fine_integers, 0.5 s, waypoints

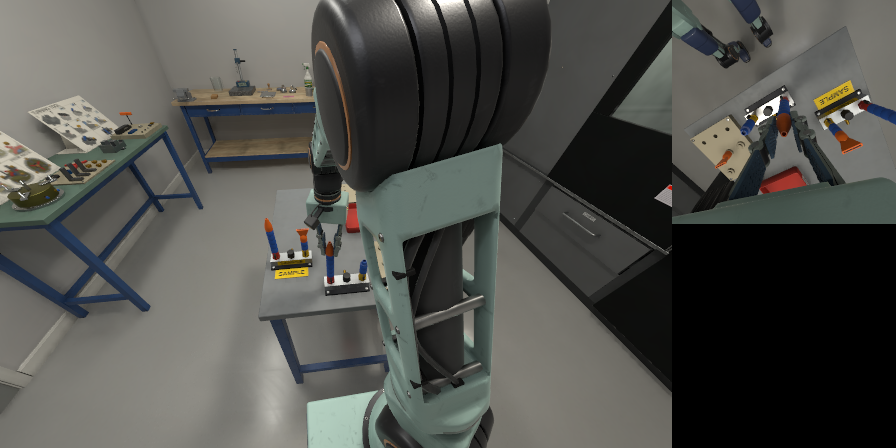R 442 82 175, 0 -1 -100, 29 96 -1, 23. Base. Camera 4 124 662, 74 -10 -67, -14 -99 0
44202,8204,17496,4543,31079,-153,2337,0,0,0

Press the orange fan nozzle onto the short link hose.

44220,8179,17752,4463,31080,-142,3558,8,2,2
